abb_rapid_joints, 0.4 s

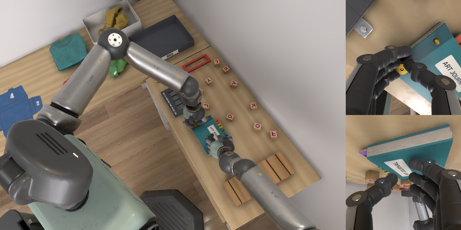R joints 80 45 -114 117 -19 -24 -6, 506 -37 854, 39 55 -74, -82 57 -2, 16, tips 0 -18 145, 23 17 146, 0 16 146, -23 16 147. L joints 101 15 -128 96 -54 7 -76, 515 93 841, 0 1 -100, 41 -91 -1, 3, tips 0 9 143, 23 2 142, 0 -12 146, -23 -11 147. Torso joints 748. Base. Camera 191 -289 1892, 24 41 -88, 68 -72 -15
T_ROB_R: MoveAbsJ [79.7,45.4,-114.1,116.9,-18.9,-24.1,-5.6], vmax, fine, tool0;
T_ROB_R: g_MoveTo 15.9;
T_ROB_R: Set_thumb [0.0,-17.8,144.9];
T_ROB_R: Set_index [23.0,16.6,146.1];
T_ROB_R: Set_middle [0.0,15.7,146.4];
T_ROB_R: Set_ring [-23.0,16.0,146.7];
T_ROB_L: MoveAbsJ [101.4,15.2,-128.3,96.0,-54.2,7.2,-76.3], vmax, fine, tool0;
T_ROB_L: g_MoveTo 3.3;
T_ROB_L: Set_thumb [0.0,9.2,143.1];
T_ROB_L: Set_index [23.0,2.0,142.1];
T_ROB_L: Set_middle [0.0,-11.8,146.2];
T_ROB_L: Set_ring [-23.0,-10.9,146.6];
Set_torso [748.5];
Set_base [0.0,0.0,0.0];

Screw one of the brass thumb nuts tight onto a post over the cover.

T_ROB_R: MoveAbsJ [79.2,45.2,-114.3,116.5,-18.4,-24.5,-6.3], vmax, fine, tool0;
T_ROB_R: Set_thumb [0.0,-17.9,145.0];
T_ROB_R: Set_index [23.0,24.7,149.4];
T_ROB_R: Set_middle [0.0,15.8,146.3];
T_ROB_R: Set_ring [-23.0,16.2,146.8];
T_ROB_L: MoveAbsJ [102.6,13.6,-129.7,96.1,-52.6,8.5,-118.6], vmax, fine, tool0;
T_ROB_L: g_MoveTo 0.0;
T_ROB_L: Set_thumb [0.0,-6.0,135.4];
T_ROB_L: Set_index [23.0,2.2,142.7];
T_ROB_L: Set_middle [0.0,-1.7,142.0];
T_ROB_L: Set_ring [-23.0,1.1,141.7];
Set_torso [746.1];
Set_base [-0.2,0.1,0.0];
